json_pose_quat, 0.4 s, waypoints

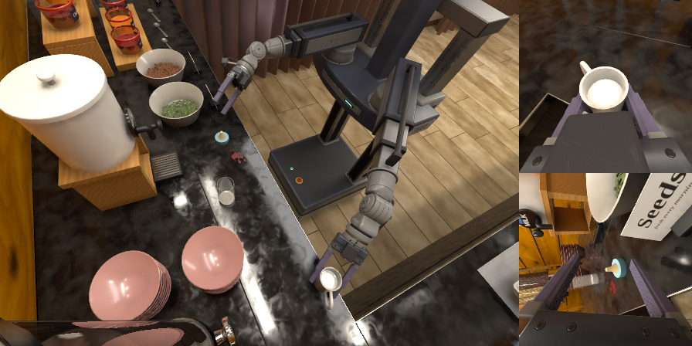R 667 -37 78, 79 49 -38, -34 -17 -93, 80. L 636 620 30, 71 40 -58, 49 -87 0, 53. Camera 868 595 715, -28 -43 -86, -90 43 8
{"right": {"position": [0.667, -0.037, 0.078], "rotation": [0.493, -0.719, 0.413, -0.263], "gripper": 0.080}, "left": {"position": [0.636, 0.620, 0.030], "rotation": [0.118, -0.858, -0.226, -0.445], "gripper": 0.053}}

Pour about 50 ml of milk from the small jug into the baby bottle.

{"right": {"position": [0.668, -0.037, 0.086], "rotation": [0.493, -0.719, 0.414, -0.262]}, "left": {"position": [0.635, 0.620, 0.039], "rotation": [0.118, -0.858, -0.226, -0.446], "gripper": 0.044}}
